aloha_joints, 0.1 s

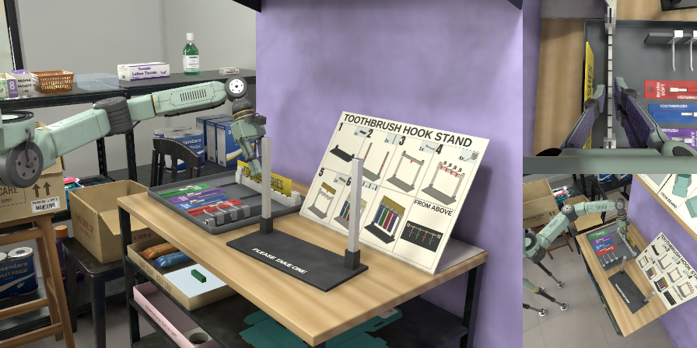R joints -43 97 83 62 64 86 59, 877 26 924, 8 -45 -89, -98 -18 0, 15. Torso joints 618. Base. Camera 221 -1261 1350, 44 85 -29, 89 -46 0
[-0.755, 1.685, 1.443, 1.080, 1.119, 1.496, 1.038, 0.12, 0.618, 0.000, 0.000, 0.000]

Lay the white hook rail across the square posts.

[-0.755, 1.684, 1.446, 1.083, 1.122, 1.491, 1.034, 0.12, 0.618, 0.000, 0.000, 0.000]
